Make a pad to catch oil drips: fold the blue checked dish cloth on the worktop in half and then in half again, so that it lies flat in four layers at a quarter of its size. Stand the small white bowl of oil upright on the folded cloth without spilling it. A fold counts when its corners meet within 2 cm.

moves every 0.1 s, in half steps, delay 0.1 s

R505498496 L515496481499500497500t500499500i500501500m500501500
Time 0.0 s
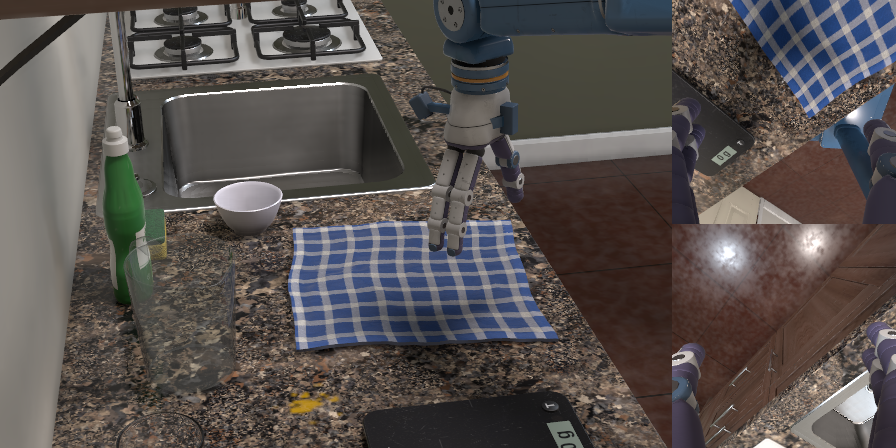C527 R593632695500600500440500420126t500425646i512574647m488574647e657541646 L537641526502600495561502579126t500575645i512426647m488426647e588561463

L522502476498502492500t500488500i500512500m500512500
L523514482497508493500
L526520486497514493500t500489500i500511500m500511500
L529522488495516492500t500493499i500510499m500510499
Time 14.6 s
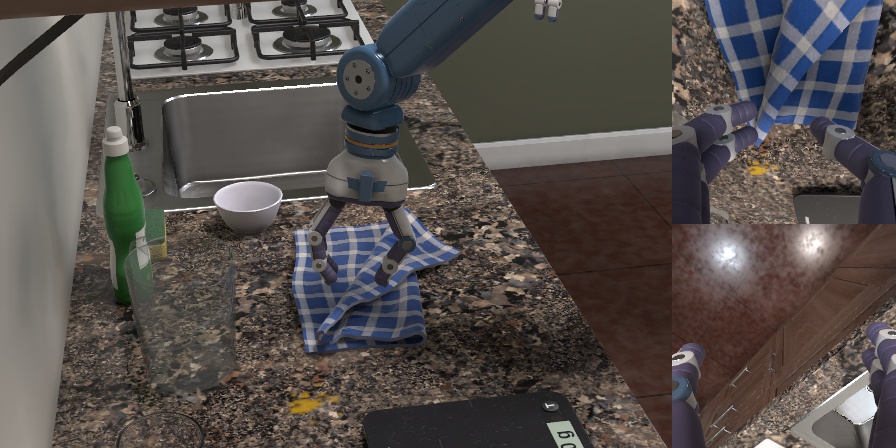C527 R593632695500600500440500420126t500425646i512574647m488574647e657541646 L506662537483598494598517488043t500530645i512470646m488471647e572549506

L563504550515524521500
L566508554516524520500
L566508561517526518500
L565504565518528516500
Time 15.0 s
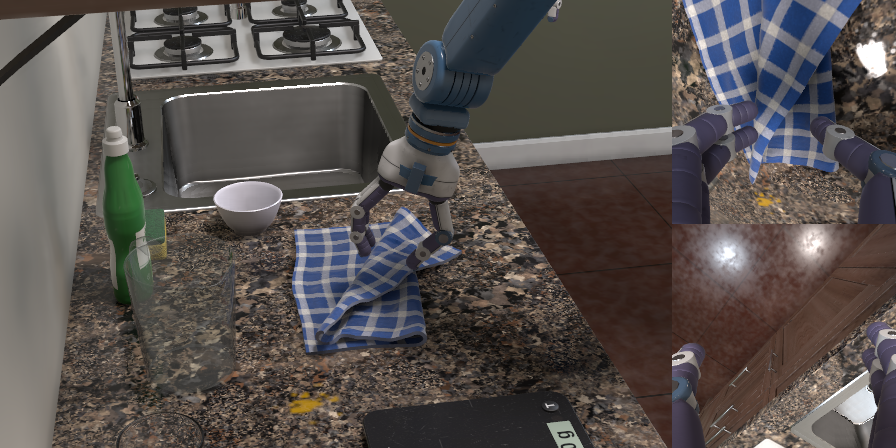C527 R593632695500600500440500420126t500425646i512574647m488574647e657541646 L517663551468594509591533474042t500530645i512471646m488471647e575545503

L557504563519526512500
L552506559519524507500
L542510546517522504500
L531512529512518500500
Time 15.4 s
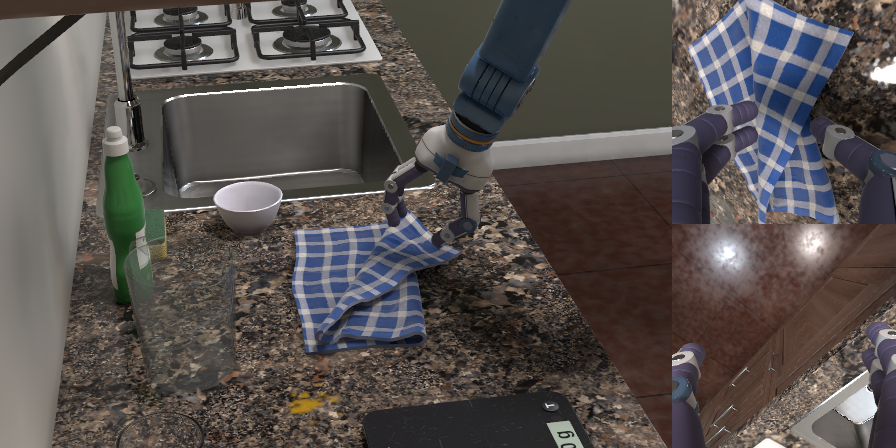C527 R593631695500600500440500420126t500425646i512574647m488574647e657541646 L525663565465589527582544463042t500530645i512471646m488471647e575543508

L519510522511514498500
L513504520510512499500
L514502516509512496500
L519506522508510484500
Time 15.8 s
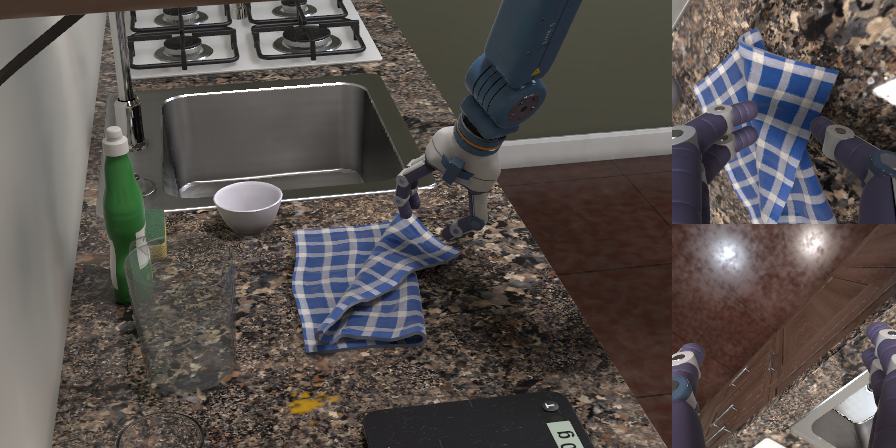C527 R592631695500600500440500420126t500425646i512574647m488574647e657541646 L529665571470588537579545458042t500530645i512471646m488471647e574544511

L516508527505510470500
L510508518490510470500
L505510496473510478500
L501510487468508487500
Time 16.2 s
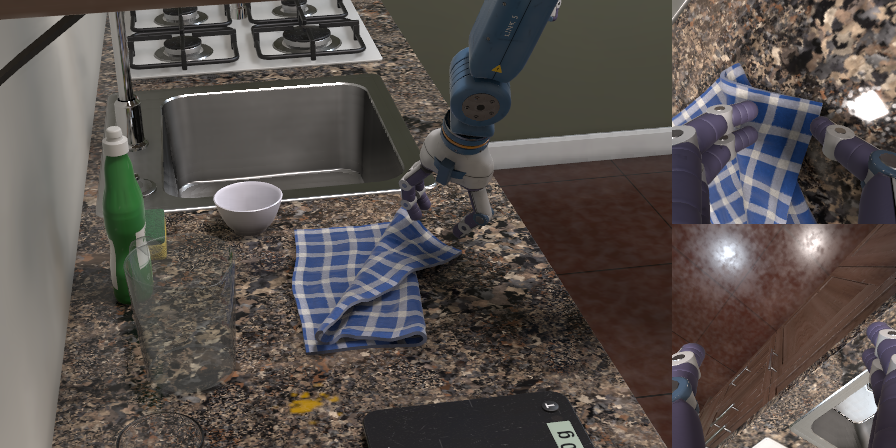C527 R592631695500600500440500420126t500425646i512574647m488574647e657541646 L531668576489594533582527450042t500530645i512471646m488471647e574545522

L502512485468506491500
L504514486467506496500
L508516488471506498500
L505514492475504498500
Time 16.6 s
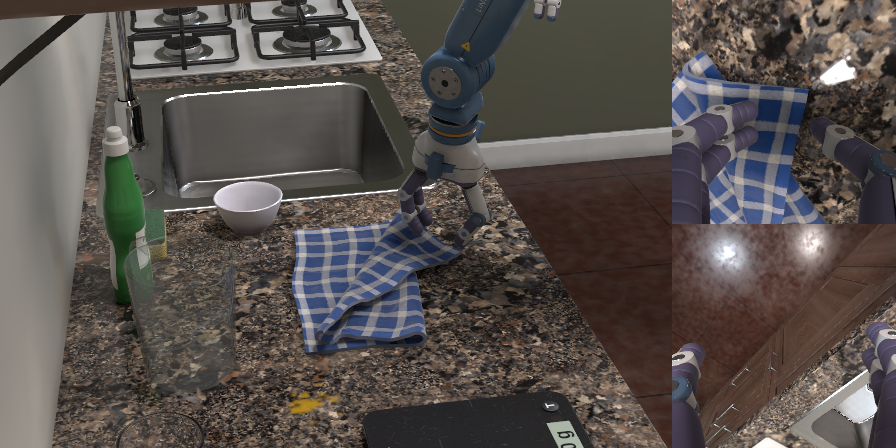C527 R592631695500600500440500420126t500425646i512574647m488574647e657541646 L532672574495599512580511442042t500530645i512471646m488471647e575546536

L504510493481502500500
hold
hold
L503496492499500502500
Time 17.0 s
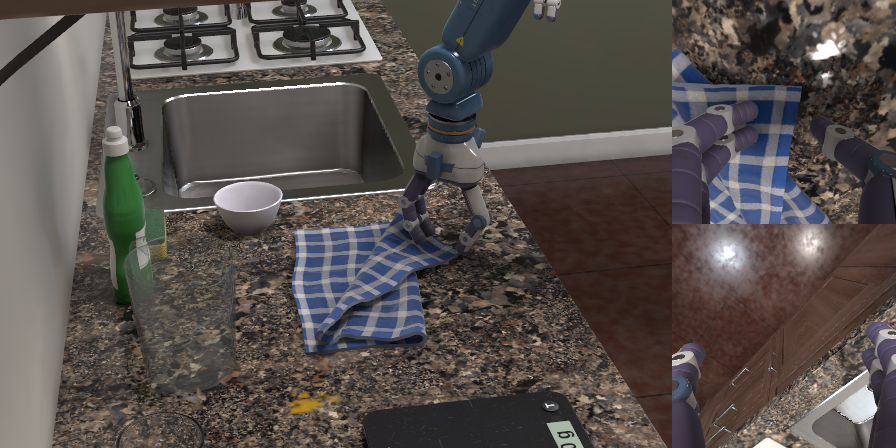C527 R592631695500600500440500420126t500425646i512574647m488574647e657541646 L532674574496600504580506440042t500530645i512471646m488471647e576548541

hold
hold
hold
L500502496500500500500
